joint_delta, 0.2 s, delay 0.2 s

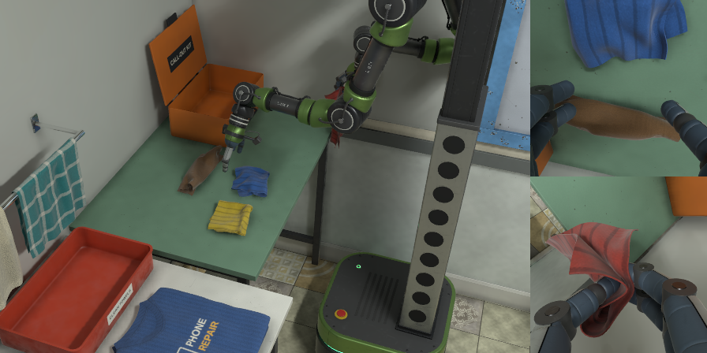R joints -14 -35 133 2 -100 39, 302 -215 197, 53 -25 -81, 73 -34 59, 0, tips 0 -7 146, 12 5 147, -12 6 147. L joints -10 10 79 -34 -85 -72, 561 180 103, 21 -14 -97, -1 99 -14, 79, tips 0 49 145, 12 -48 146, -12 -47 147. Torso joints 799. Base. Camera -161 1842 1401, 27 -75 -60, -94 -35 1

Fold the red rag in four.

R529555463501476431500t500524487i500481490m500482490 L500500501500500500501t500500500i500500500m500500500 B500500500
